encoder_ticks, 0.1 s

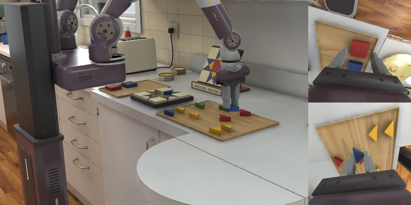R joints 34 34 32 84 0 29 -122, 405 -422 79, 1 -1 -100, -100 3 -1, 27. L joints 24 26 35 109 2 9 -23, 343 309 59, 1 0 -100, -5 100 0, 70. Torso joints 841. Base. Camera -618 -1460 499, 54 80 -27, 82 -57 -4
2434,2430,2411,3009,2045,2382,660,27,2316,2345,2445,3292,2071,2156,1787,70,841,0,0,2048

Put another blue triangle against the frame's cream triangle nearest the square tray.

2344,2375,2445,3078,2050,2338,745,24,2316,2345,2445,3292,2072,2156,1785,70,841,0,0,2048
